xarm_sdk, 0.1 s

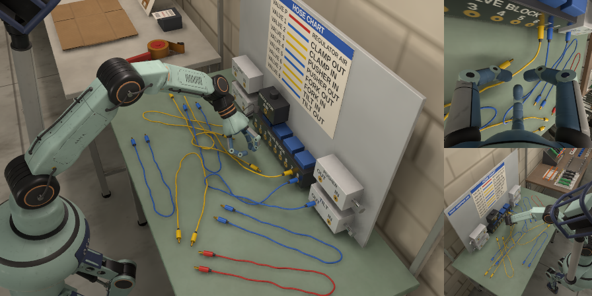R 596 237 84, 49 -38 -79, -18 -93 33, 22, tips 0 -19 133, 16 9 133, -16 9 133. Base. Camera 485 -798 1105, 1 72 -70, 100 -2 0
arm.set_servo_cartesian([596.3, 237.2, 83.9, 157.1, -31.2, 1.2])
arm.set_gripper_position(133)
arm.move_thumb(0.0, -19.4, 132.6)
arm.move_index(16.4, 9.4, 132.9)
arm.move_middle(-16.4, 9.5, 132.8)
base.move(0.0, 0.0, 0.0)

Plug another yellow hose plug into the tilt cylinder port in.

arm.set_servo_cartesian([597.8, 244.9, 51.6, 159.4, -30.7, -6.0])
arm.move_thumb(0.0, -19.5, 132.6)
arm.move_index(16.0, 9.7, 132.6)
arm.move_middle(-16.5, 9.5, 132.7)
base.move(0.2, 0.1, 0.0)
